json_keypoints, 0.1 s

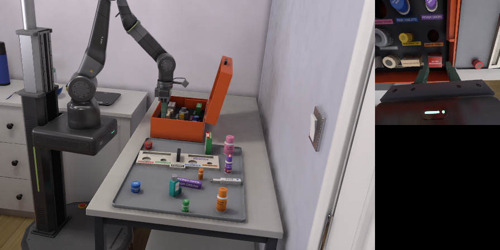R 415 63 937, 1 0 -100, 16 -99 0, 44. Camera 800 -1412 1511, -17 91 -38, 98 21 6
{"arm": {"points": [414.5, 63.0, 1056.9, 410.1, 94.4, 936.9, 420.4, 31.6, 937.0]}}

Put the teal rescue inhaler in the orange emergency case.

{"arm": {"points": [425.4, 27.6, 1090.2, 416.9, 58.1, 970.2, 435.4, -2.8, 970.3]}}
